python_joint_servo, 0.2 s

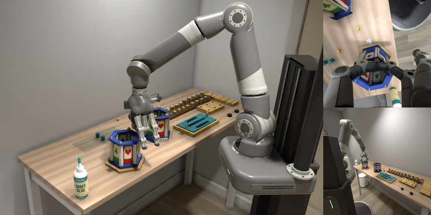R joints 55 15 40 116 -29 62 -140, 483 -151 136, 0 0 -100, -42 91 0, 0, tips 0 -10 153, 30 100 174, 0 7 155, -30 107 171. Torso joints 646. Base. Camera 524 1062 788, -10 -91 -40, -100 9 4
arm.servo_j([0.967, 0.259, 0.700, 2.031, -0.502, 1.080, -2.449])
arm.gripper.move(0.000)
arm.move_thumb(0.000, -0.010, 0.153)
arm.move_index(0.030, 0.100, 0.174)
arm.move_middle(0.000, 0.007, 0.155)
arm.move_ring(-0.030, 0.107, 0.171)
torso.move(0.646)
base.move(0.000, 0.000, 0.000)

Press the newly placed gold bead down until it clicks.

arm.servo_j([0.968, 0.258, 0.699, 2.025, -0.499, 1.099, -2.463])
arm.move_thumb(0.000, 0.005, 0.146)
arm.move_index(0.030, 0.097, 0.175)
arm.move_middle(0.000, -0.017, 0.142)
arm.move_ring(-0.030, 0.101, 0.174)
torso.move(0.645)
